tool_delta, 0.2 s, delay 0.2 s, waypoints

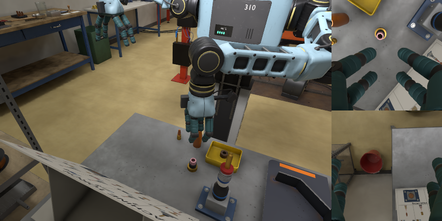R -184 207 724, 0 100 0, 88 0 -48, 112, tips 19 -66 131, 19 66 131, -19 66 131, -19 -66 131. L 85 373 403, 0 100 -1, 9 -1 -100, 26, tips 19 21 131, 19 -21 131, -19 -21 131, -19 21 131. Base. Camera 554, 0 59 81, 100 0 0

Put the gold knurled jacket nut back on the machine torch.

R499499500t500500500i500500500m500500500r500500500 L506480600501500468501t501500499i500499500m500500500r500500500 B500500500
